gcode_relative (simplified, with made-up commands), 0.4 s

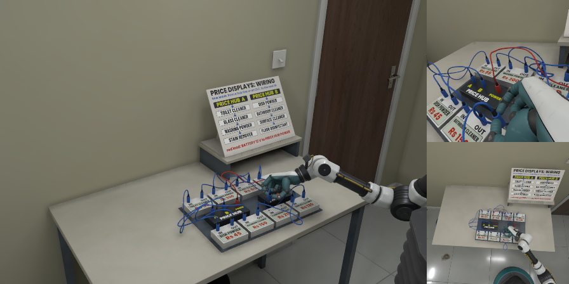R 599 -235 86, 32 69 -64, 93 -38 6, 2, tips 18 34 106, 18 57 108, 7 46 62, -10 43 56, -22 42 51. Base. Camera 465 1041 899, 24 -87 -42, -96 -27 2

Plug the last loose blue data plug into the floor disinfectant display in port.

G91 G1 X-0.1 Y1.9 Z-12.9 A3.1 B-1.9 C0.5 S0.1
